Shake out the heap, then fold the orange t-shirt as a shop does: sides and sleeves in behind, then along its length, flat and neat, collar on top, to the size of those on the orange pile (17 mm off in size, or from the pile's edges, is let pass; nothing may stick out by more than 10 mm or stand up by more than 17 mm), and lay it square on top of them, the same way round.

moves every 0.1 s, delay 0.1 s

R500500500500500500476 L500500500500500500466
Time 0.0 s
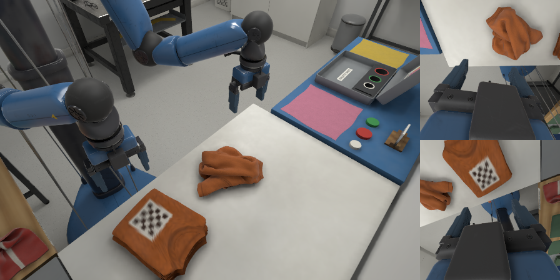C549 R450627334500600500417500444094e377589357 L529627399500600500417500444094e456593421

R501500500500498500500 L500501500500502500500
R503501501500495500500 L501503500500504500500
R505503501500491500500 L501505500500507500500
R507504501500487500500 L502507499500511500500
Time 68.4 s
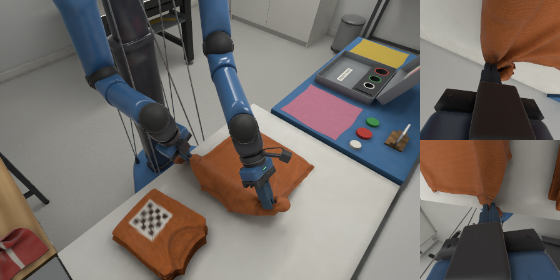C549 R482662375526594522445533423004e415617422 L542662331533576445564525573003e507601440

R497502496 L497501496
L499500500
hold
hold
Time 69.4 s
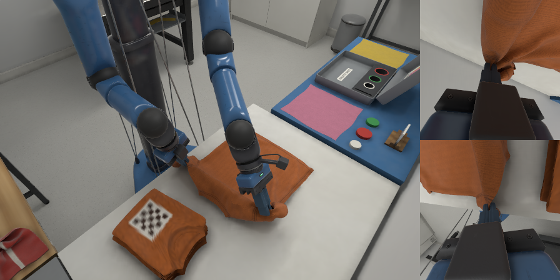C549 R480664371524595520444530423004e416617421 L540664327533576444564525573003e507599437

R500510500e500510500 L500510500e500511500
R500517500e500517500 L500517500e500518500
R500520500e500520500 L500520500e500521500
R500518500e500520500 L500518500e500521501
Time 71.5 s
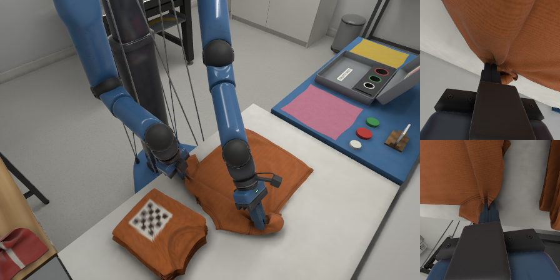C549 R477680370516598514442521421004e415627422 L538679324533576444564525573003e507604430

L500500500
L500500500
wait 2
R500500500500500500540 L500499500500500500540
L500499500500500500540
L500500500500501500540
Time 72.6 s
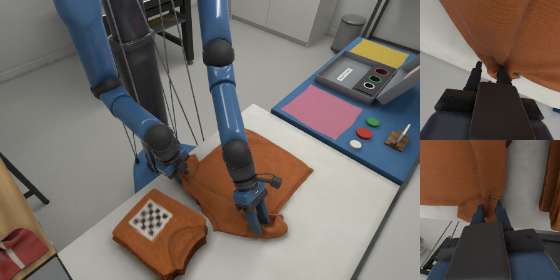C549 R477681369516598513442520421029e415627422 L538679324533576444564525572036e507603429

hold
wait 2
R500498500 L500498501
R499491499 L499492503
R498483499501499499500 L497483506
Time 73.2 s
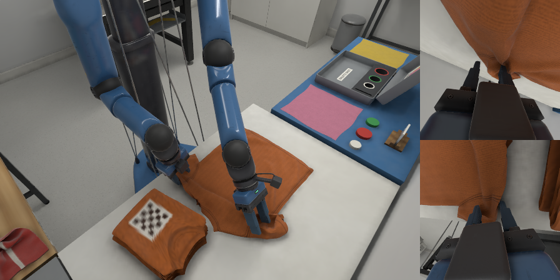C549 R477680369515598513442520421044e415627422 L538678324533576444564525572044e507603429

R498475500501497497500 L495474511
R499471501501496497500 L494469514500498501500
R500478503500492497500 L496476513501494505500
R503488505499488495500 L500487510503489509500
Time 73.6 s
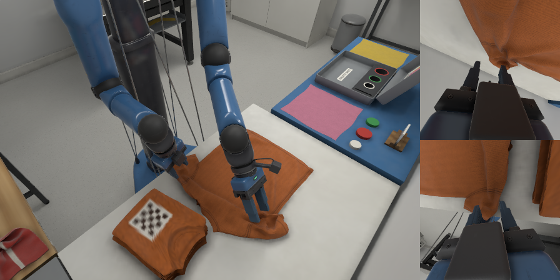C549 R476669369519597515447523418044e416627422 L536667329533577445562526574044e505611439

R506493508499486495500 L504492509503486512500
R508493510499485495500 L506492510503486512500
R510493513499485495500 L508492513503486511500
R512494515498486495500 L509492515503486511500
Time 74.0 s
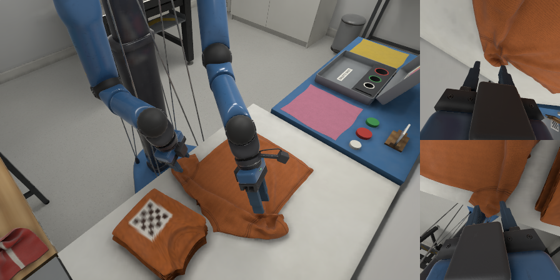C549 R479666373523596518468525408044e415627422 L538663333529585455541532586044e506611439

R513494517498486494500 L509492516503487512500
R513494518499486494500 L510492516503487511500
R513495518499485495500 L511494516504486511500
R514496518498485495500 L511496515504486512500
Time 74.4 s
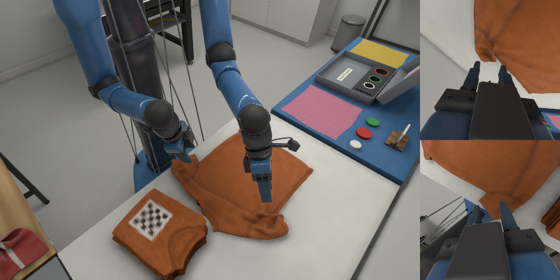C549 R484663381526594521491524403044e413627422 L542660341522591464516533593044e510611439

R513497517498486495500 L510497515503486512500
R512498517499486495500 L510498515503486510500
R512499518498485495500 L509499516504485508500
R512499518496484496500 L509500517505484506500
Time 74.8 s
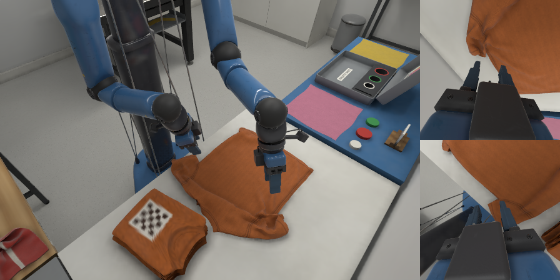C549 R490662388528593524515521403044e412627421 L546659347513595473490529595044e514610439

R511500518496485497500 L510501517506484505500
R511500519496485497500 L511501517506484506500
R512501519496484497500 L510501517506483506500
R513501519496484497500 L510501518506483505500
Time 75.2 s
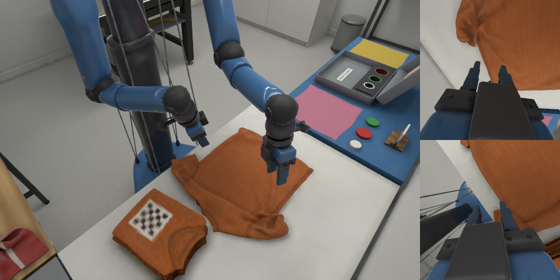C549 R495663397526593524539513409044e411627419 L551659355510598484464519591044e517609439

R512501520496485497500 L510501518505484505500
R512502521496485497500 L510502518505484505500
R512503521496485497500 L510503518505484505500
R512503520496485497500 L509503517505485505500
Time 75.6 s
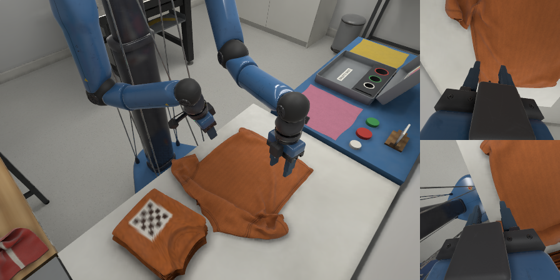C549 R501664406525594524560505420044e413627417 L555660363505600494441508580044e520609439

R509503515497489497500 L508503513504489504500
R506502509498493498500 L505502508503493503500
R502501505 L502501504502496501500
hold
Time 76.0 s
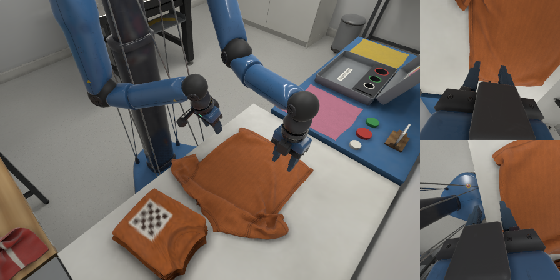C549 R505665412524594524571500430044e414627415 L558661368500600499429500570044e523608440

L499500500500500500500
hold
B500501500
B503509500
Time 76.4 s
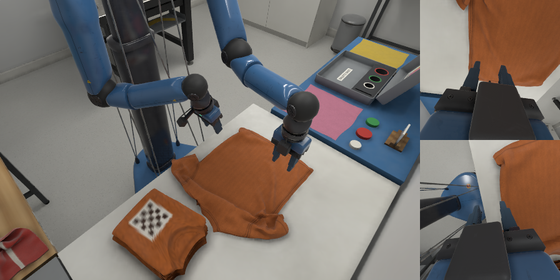C549 R504665412524594524571500430044e414627415 L558661368500600500429500570044e523608440

B509522499
R503500501 B514536498
B517545498
B518549499
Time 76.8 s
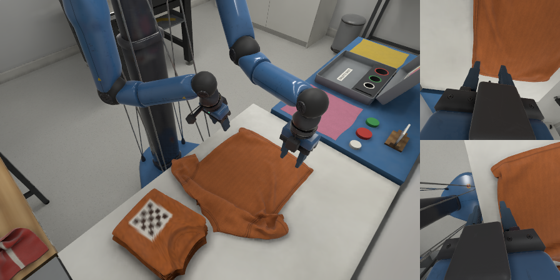C549 R514665416525594524571500429044e423627419 L568661372501600500429501570044e531608443

B517545499
B513535499
B508520499
hold
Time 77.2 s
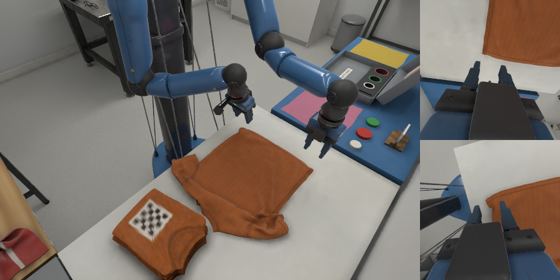C549 R534665425524594523571500429044e441627428 L587662381499600499429500571044e550608452

hold
hold
hold
L503500502
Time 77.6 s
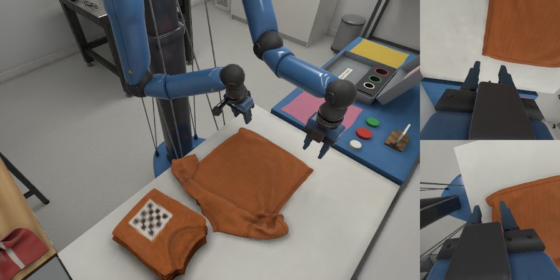C549 R532665424525594524570500429044e443627429 L585661380501600500429500571044e551608452

hold
hold
hold
hold
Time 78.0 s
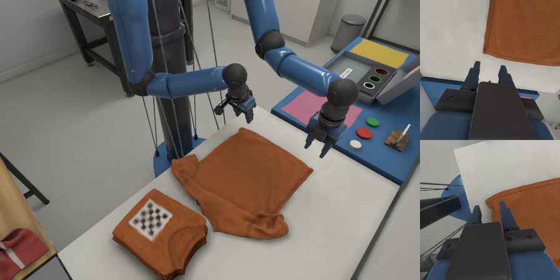C549 R534665425524594524571500429044e443627429 L587661381500600500429500571044e551608453

hold
R500502500 L500504499
R499505500499500501500 L501510498
R498509500499500502500 L500515496
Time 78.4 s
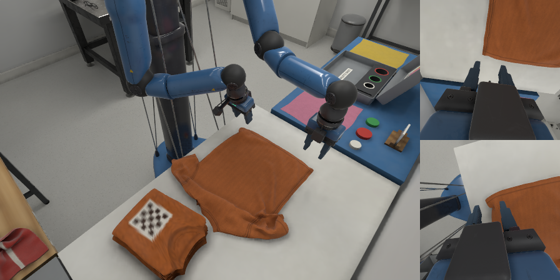C549 R533665425524594524571500429044e443627429 L586662380500600500429500571044e551608452

R497512500499499502500 L499519494
R497513500498499501500 L499520494
R498515501498500502500 L500521495
R499517501498500502500 L500521497500499500500
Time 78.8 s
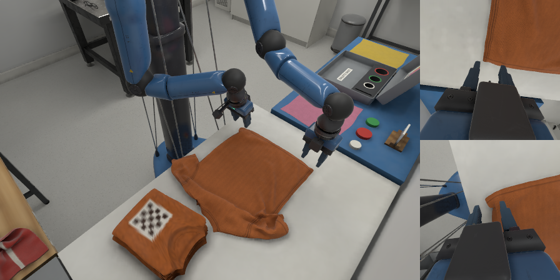C549 R532670425522595522571500430044e442627429 L586670378500600500429500571044e552606450

R501518501 L501521498
R501519502499500501500 L501521499
R502519502498500502500 L500520500
R502515502 L500514499
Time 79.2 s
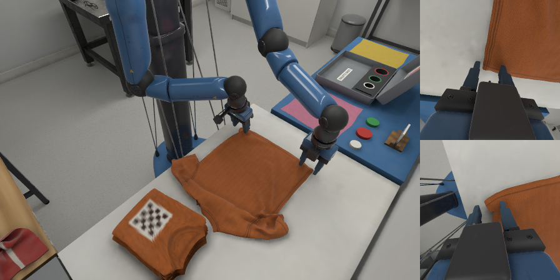C549 R532680425519596519571500430044e442627428 L586681377500600500429500570044e553603447

R501509502 L500508499
R500504501
hold
R500500500
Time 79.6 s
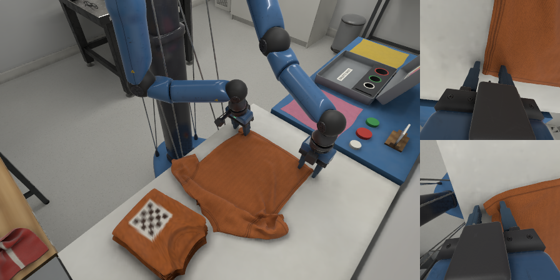C549 R533683426518597518571500430044e443627428 L586684377500600500429500570044e554602446

hold
R500500500500500500497 L500500501500500500497
hold
L500500500
R500500500500500500497
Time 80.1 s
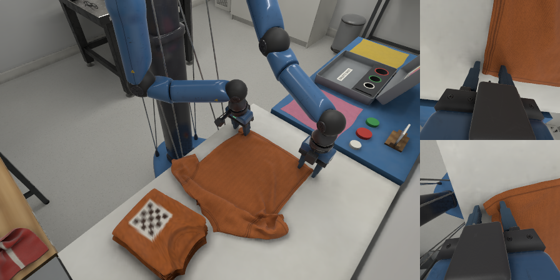C549 R533683426518597518571500430044e443627428 L586684377500600500429500570044e554602446

hold
R500500500500500500497 L500500500500500500497
hold
R500500500500500500497 L500500500500500500497
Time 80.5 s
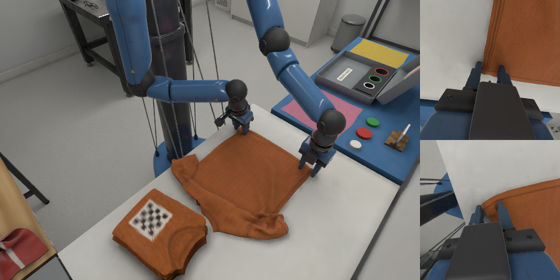C549 R533683426518597518571500430035e443627428 L586684377500600500429500570038e554602446

hold
R500500500500500500497 L500500500500500500497
hold
R500500500500500500497 L500500500500500500497
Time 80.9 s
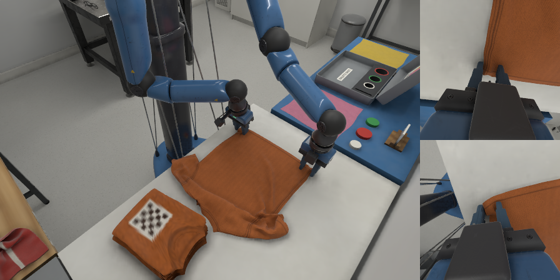C549 R533683426518597518571500430029e443627428 L586684377500600500429500570032e554602446

hold
R500500500500500500497 L500500500500500500497
hold
R500500501500500500497 L501500500500500500497
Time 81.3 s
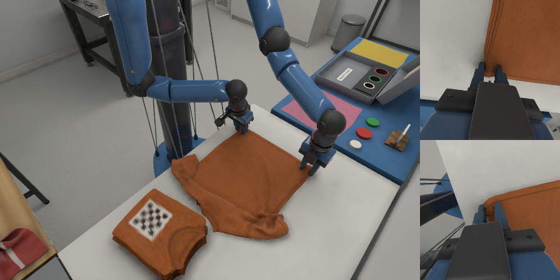C549 R533683426518597518571500430023e443627428 L586684377500600500429499570026e554602446

hold
R500500500500500500497 L500500500499500500497
hold
R499500500500500501497 L500500500500500499497
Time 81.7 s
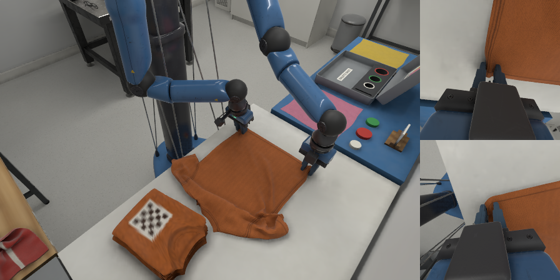C549 R533683426519597518571499430017e443627428 L586684377500600500429500570021e554602446

hold
R500500500501500500497 L500500500500500500497
hold
R500500500500500500497 L500500500500500500497
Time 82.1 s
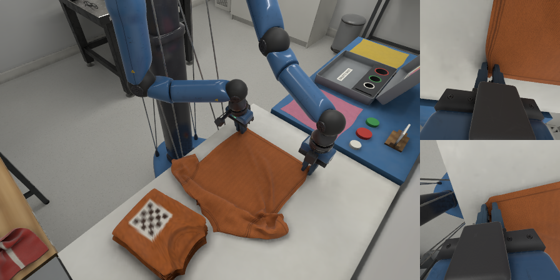C549 R533683426518597518571500430012e443627428 L586684377500600500429500570015e554602446

hold
R500500501500500500497 L500500500500500500497
hold
L501500499500500500497
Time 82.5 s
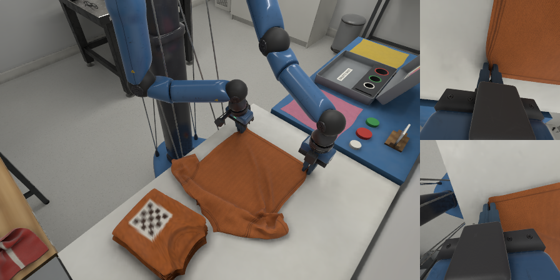C549 R533683426518597518571500430004e443627428 L586684377500600500429500570009e554602446

hold
hold
L500500500
R500500500
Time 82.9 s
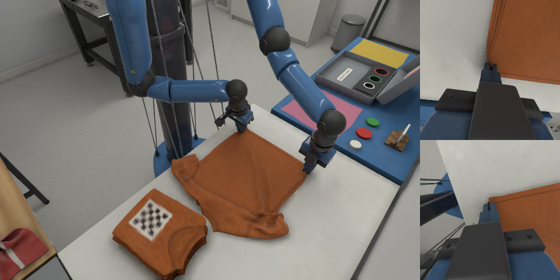C549 R533683426518597518571500430004e443627428 L586684377500600500429499570004e554601446

R501500499 L499500501
hold
R501500499 L499500501
R501500499 L498500502
